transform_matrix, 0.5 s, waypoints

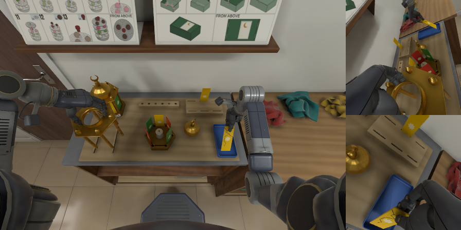R 450 -271 159, -51 0 -86, 86 -10 -51, 0, tips 15 38 124, 24 50 126, 6 53 125, -10 43 57, -21 41 52. L 405 299 337, 0 0 -100, -50 87 0, 72, tips 16 -3 124, 24 -91 125, 6 -91 125, -10 -43 56, -22 -42 51. Base. Head 0 57. Camera 105 1 818, 54 0 -84, 0 -100 0
right matrix: 0.084 0.855 -0.511 0.450 0.995 -0.098 0.000 -0.271 -0.051 -0.509 -0.859 0.159; gripper: 0.000; thumb: 0.015 0.038 0.124; index: 0.024 0.050 0.126; middle: 0.006 0.053 0.125; ring: -0.010 0.043 0.057; little: -0.021 0.041 0.052
left matrix: -0.869 -0.496 -0.002 0.405 -0.496 0.869 -0.001 0.299 0.002 0.000 -1.000 0.337; gripper: 0.072; thumb: 0.016 -0.003 0.124; index: 0.024 -0.091 0.125; middle: 0.006 -0.091 0.125; ring: -0.010 -0.043 0.056; little: -0.022 -0.042 0.051
base: 0.000 0.000 0.000
head: 0.000 1.001

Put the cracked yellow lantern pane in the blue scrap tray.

right matrix: 0.059 0.838 -0.542 0.447 0.997 -0.071 -0.001 -0.283 -0.039 -0.541 -0.840 0.115; thumb: 0.017 0.045 0.122; index: 0.023 0.046 0.124; middle: 0.006 0.051 0.124
left matrix: -0.869 -0.496 -0.001 0.404 -0.496 0.869 -0.001 0.299 0.002 0.000 -1.000 0.339; gripper: 0.058; thumb: 0.017 -0.041 0.119; index: 0.022 -0.071 0.125; middle: 0.006 -0.072 0.123
